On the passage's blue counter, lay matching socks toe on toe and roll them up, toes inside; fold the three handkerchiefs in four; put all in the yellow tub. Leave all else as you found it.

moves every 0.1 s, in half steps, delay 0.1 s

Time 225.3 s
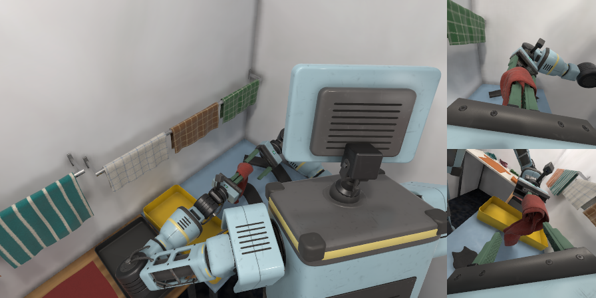C544 R534718444428525435442426535083e617722419 L523710434566501575574516435004e441706331

R501506502522490528500 L502494499
R502508499524490528500 L502492499499500498500
R502508499524492528500 L502492499499500498500
R500506500525492530497 L502494499497500497500
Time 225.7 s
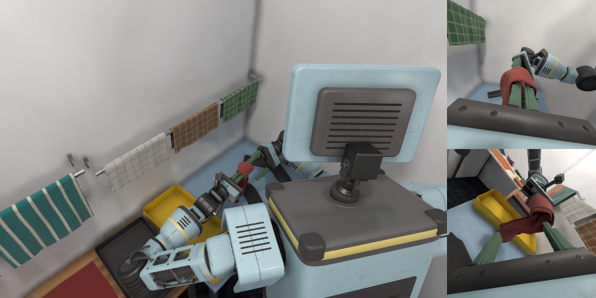C544 R534719444428522434457411517083e617723418 L524709434566501575574514435004e441706331

R500506500525492530500 L502494499
R500508500524492528500 L502492499497500499500
R503508501524492528500 L502492499497500499500
R502506499524492528500 L502494499499500496500
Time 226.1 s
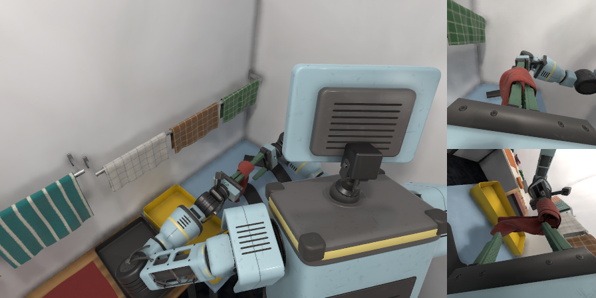C544 R534721444427519434477403497080e617724417 L524708434566502575575511434004e441706331

R500508500525492530500 L502494499499500496500
R500508500525492530497 L500494500
R500506500524492528500 L500492500497502499500
R500506500524494528500 L502492499497502497500
